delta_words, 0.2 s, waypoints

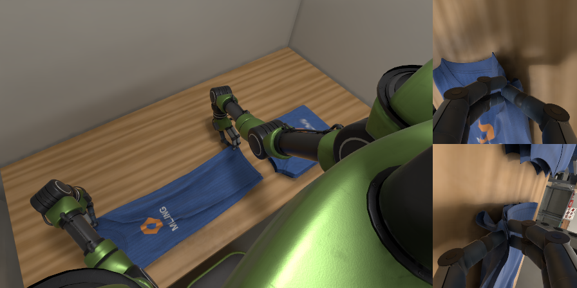R 99 897 605, 45 61 -65, 55 -76 -34, 1, tips 0 -8 141, 12 11 145, -12 9 145. L -410 878 267, 17 95 -26, -27 30 92, 0, tips 0 5 141, 12 -6 144, -12 -6 144. Base. Camera 1769, 2 82 57, 100 -3 0

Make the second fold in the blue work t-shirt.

R left 4 down 5 away 8 tipaway 0 close 1t500521488i500480490m500482491 L left 5 down 9 away 6 tipnear 1 tipright 1t500480488i500517491m500517492 B499500500
